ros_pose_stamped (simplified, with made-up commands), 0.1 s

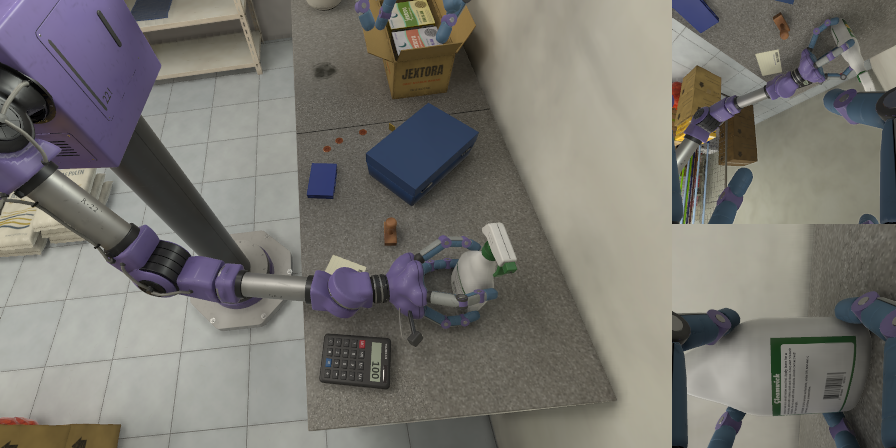R 854 -359 74, 99 14 -7, -15 69 -71, 132, tips 0 -72 180, 82 -3 179, -3 80 179, -69 0 179. L 711 -51 443, -18 -60 -78, 94 13 -32, 113, tips 0 66 179, 144 0 160, 0 -66 179, -144 0 159. Camera 643 -638 803, -9 49 -86, 100 3 -9
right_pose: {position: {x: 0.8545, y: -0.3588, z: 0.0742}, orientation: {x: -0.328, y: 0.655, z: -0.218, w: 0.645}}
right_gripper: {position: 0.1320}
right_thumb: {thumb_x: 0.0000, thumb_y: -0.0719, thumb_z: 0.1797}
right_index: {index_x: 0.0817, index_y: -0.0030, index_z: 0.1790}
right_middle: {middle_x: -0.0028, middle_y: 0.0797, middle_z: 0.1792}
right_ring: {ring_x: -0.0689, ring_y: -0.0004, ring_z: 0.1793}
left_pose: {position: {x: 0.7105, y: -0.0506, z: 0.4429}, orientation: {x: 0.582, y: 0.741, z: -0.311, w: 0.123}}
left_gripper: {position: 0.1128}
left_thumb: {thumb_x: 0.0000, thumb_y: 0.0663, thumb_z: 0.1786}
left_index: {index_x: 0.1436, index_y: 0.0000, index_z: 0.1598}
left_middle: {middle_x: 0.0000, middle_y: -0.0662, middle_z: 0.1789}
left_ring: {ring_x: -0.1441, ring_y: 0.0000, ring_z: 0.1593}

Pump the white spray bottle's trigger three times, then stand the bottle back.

right_pose: {position: {x: 0.8541, y: -0.3589, z: 0.0735}, orientation: {x: -0.327, y: 0.655, z: -0.218, w: 0.645}}
right_gripper: {position: 0.1177}
right_thumb: {thumb_x: 0.0000, thumb_y: -0.0695, thumb_z: 0.1797}
right_index: {index_x: 0.0724, index_y: -0.0010, index_z: 0.1791}
right_middle: {middle_x: -0.0007, middle_y: 0.0697, middle_z: 0.1787}
right_ring: {ring_x: -0.0632, ring_y: -0.0001, ring_z: 0.1789}
left_pose: {position: {x: 0.7103, y: -0.0508, z: 0.4430}, orientation: {x: 0.582, y: 0.741, z: -0.311, w: 0.123}}
left_gripper: {position: 0.1122}
left_thumb: {thumb_x: 0.0000, thumb_y: 0.0664, thumb_z: 0.1788}
left_index: {index_x: 0.1460, index_y: 0.0000, index_z: 0.1575}
left_middle: {middle_x: 0.0000, middle_y: -0.0665, middle_z: 0.1789}
left_ring: {ring_x: -0.1469, ring_y: 0.0000, ring_z: 0.1566}
